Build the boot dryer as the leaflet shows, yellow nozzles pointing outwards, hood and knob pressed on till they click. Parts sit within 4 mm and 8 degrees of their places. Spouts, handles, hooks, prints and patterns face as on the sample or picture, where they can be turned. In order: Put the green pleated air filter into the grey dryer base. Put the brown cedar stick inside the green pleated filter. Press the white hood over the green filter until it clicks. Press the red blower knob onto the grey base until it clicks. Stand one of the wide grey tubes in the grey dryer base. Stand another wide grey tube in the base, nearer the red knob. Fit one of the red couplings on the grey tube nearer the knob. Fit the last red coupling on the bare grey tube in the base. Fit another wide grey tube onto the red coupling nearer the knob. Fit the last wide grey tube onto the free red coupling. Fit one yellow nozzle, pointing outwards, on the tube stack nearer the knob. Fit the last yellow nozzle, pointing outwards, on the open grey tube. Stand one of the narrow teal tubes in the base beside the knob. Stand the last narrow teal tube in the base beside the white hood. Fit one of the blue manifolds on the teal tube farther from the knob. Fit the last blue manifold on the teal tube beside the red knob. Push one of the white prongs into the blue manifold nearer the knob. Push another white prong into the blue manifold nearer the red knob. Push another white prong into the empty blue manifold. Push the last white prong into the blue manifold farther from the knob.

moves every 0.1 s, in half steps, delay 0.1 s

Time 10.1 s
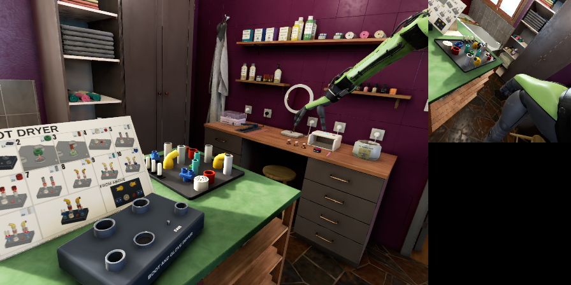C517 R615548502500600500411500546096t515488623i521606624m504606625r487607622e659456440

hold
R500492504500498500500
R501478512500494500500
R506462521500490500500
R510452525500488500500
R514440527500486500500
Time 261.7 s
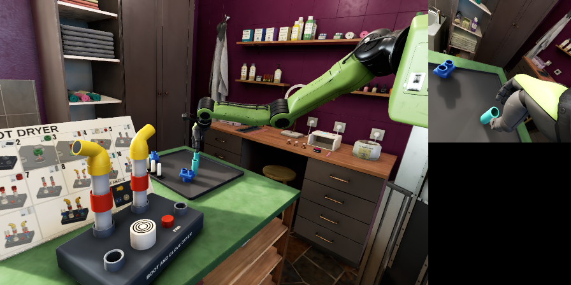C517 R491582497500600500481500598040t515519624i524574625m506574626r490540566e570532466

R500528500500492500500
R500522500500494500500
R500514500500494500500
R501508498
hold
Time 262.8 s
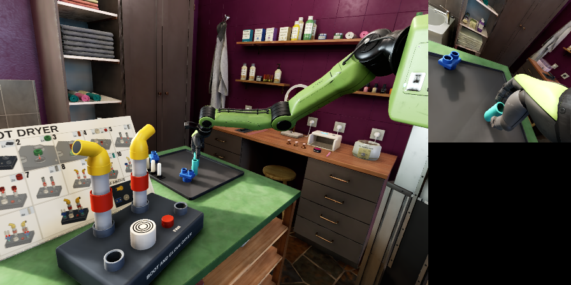C517 R491589497500600500474500597031t515523624i524570625m506569625r490540566e572534465

Ri500495500m500496500
Rt500503500i500495500m500496500
Rt500504500i500495500m500496500
Ri500495500m500496500
Rt500499500i500499500m500496500
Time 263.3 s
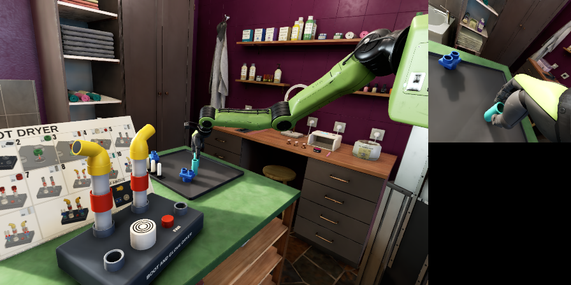C517 R491589497500600500474500597022t515527624i524563626m506564625r490540566e572534465

Rt500509498i499496499m500497499r500500499
Rt501519494i499492497m500494497r500500497
Rt502527491i498488496m499491495
R500496500m499489495r500500497
R500480500500506500500i498487496m499487495r500500497
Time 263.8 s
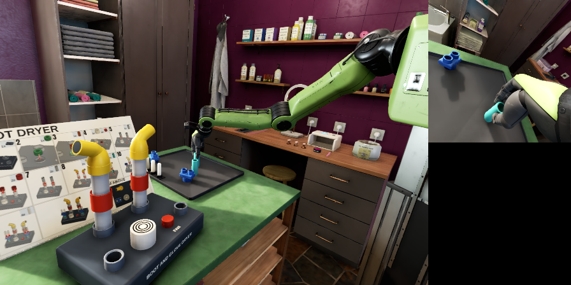C517 R491589497500600500474500597017t515530624i524561625m506563625r490540563e572534465

R499460497500512500500
R495440488r500500497
R488432474500502500500
R482440451500486500500i497489496r500501497
R478452431498474499500
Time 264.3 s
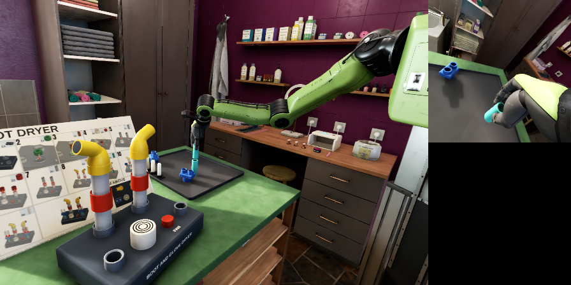C517 R489576493500600500478500598017t515530624i524560625m505563625r490540559e570532465

R478462422499466497500
R479466421498464499500r500501498
R483472421500464500500
R485476421500464500500
R488480420498464499500r500501499
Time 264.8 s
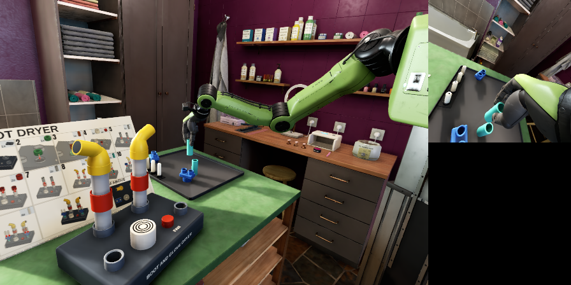C517 R484567473501600500449501586017t515530624i523560625m505563625r490542556e569534461

R489480419498466499500
R490482415500466500500
R492484416500464500500
R495484415500464500500
R498486414499464502500
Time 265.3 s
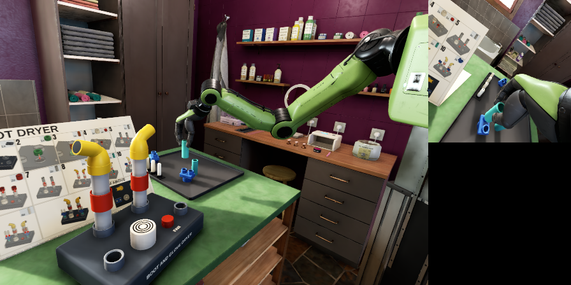C517 R482562452501600500424501565017t515530624i523560625m505563625r490543555e568538453

R498488412499464502500
R501490411500466500500
R503490412498466499500
R504494411500466500500
R506496410500464500500
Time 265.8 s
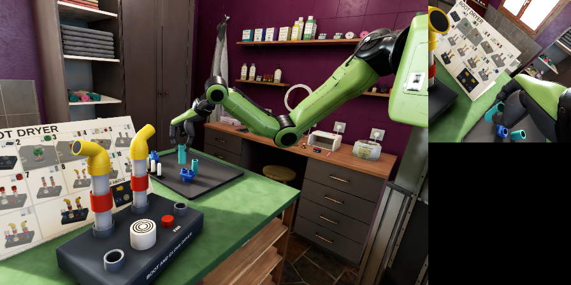C517 R482559430501600500407501538017t515530624i523560625m505563625r490543555e568542442

R509498409500464500500
R509500409499464502500
R512502408499466502500
R514504409498466499500
R515506410500466500500
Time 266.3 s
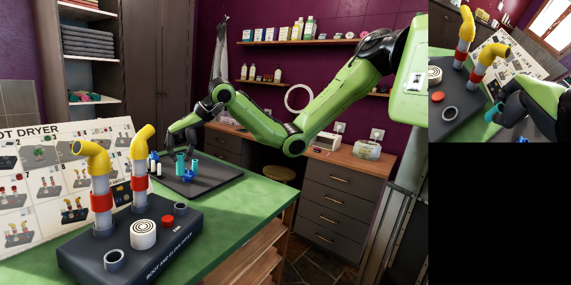C517 R484559406500600500400500506017t515530624i523560625m505563625r490543555e569546427

R515510416500468500500
R515516425500472500500
R513526442500478500500
R510534461499486502500
R505534480
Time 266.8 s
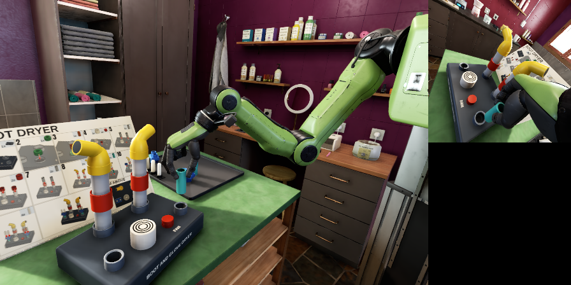C517 R488564388500600501402500481017t515530624i523560625m505563625r490543555e572548414

R502528492498498499500
R501516498
R500506500500500500500
hold
hold
Rt502527490i498487495m500485493
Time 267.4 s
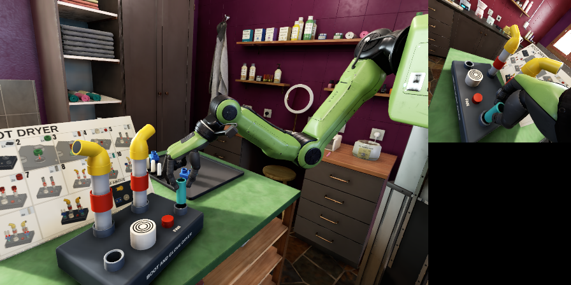C517 R488569386500600500402500479017t515530624i523560625m505563625r490543555e575549413

R501500498499500502500t502529488i498486494m500484492
R502502496498500504500t502530488
R501506498
R500508500t503530488
R500510500
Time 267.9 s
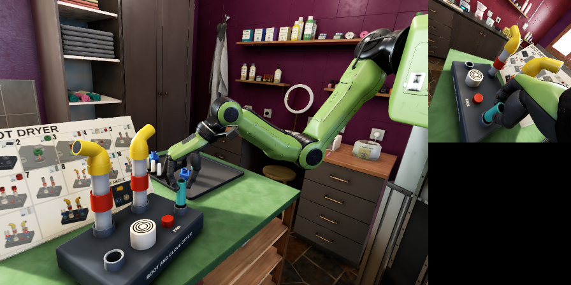C517 R488569386498600499402498479016t514530624i524559625m506563625r490543555e576550413

R498512499
R500512500
R501510498
R501510498
R500514500
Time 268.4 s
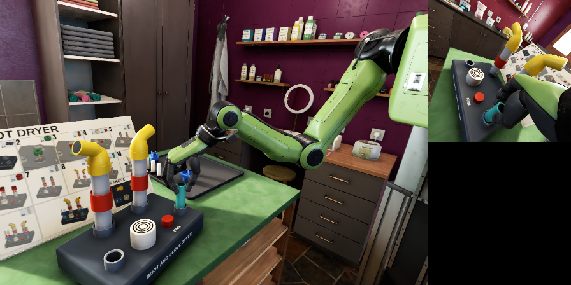C517 R488572385498600499402498479016t514530624i524559625m506562625r490543555e577550414

R500518500
R500522500
R500524500501498498500
R502522501
R502524501
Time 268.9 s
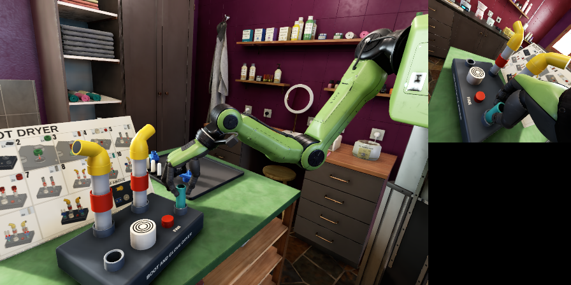C517 R488574385498600499402497479016t515529624i524558624m506562624r490543555e577551414

R502524501
R502524501
R502526501
R504526502
R503522504
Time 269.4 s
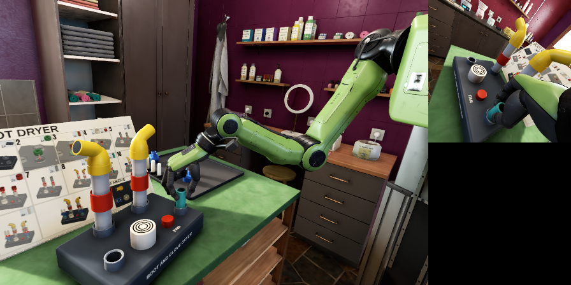C517 R488577385498600499402497478015t515530624i524558624m506562624r490543555e578551414

R501516503
R501510503
R501506503
R499502502
hold
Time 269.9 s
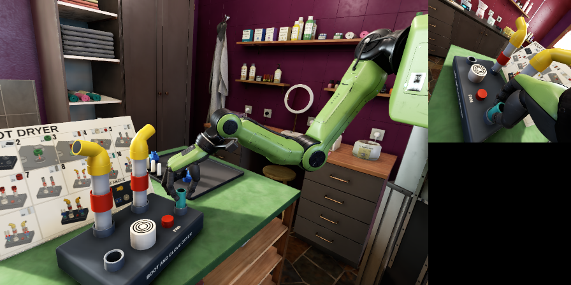C517 R488577385498600499402498479015t515530624i524558624m506562624r490543555e578551414

hold
R502502501500500500500t502524492i498491497m500488495
R500500500t501508498i499497499m500496499
Rt500499500i500501500m500501500
Rt500498500i500502500m500502500
Rt500497500i500503500m500503500
Rt500496500i500504500m500504500
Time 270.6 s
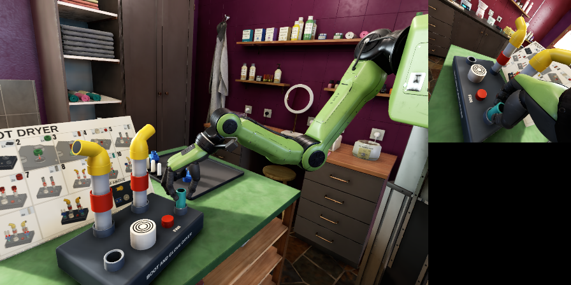C517 R488576385498600499402498479020t516527624i524560625m506564625r490543555e578551414

Rt500494500i500510500m500508500r500498505
Rm500506501r500499505
Rt500498500i500507501r500499505
R500496500t500497500i500505501m500503500r500499506
R500478500
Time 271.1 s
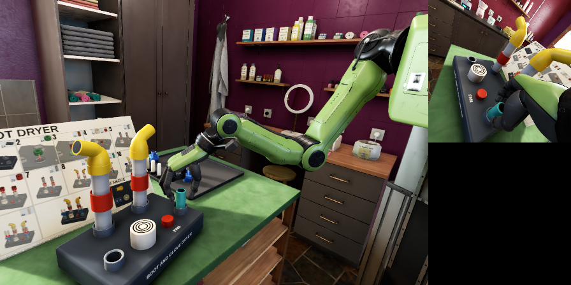C517 R488577385498600499402498479035t515521624i524571625m506572625r490541560e578551414

R500458504500502500500r500499504
R497454525501510498500
R496464549502518496500i499501500
R492484574500528496500
R492500590499534497500
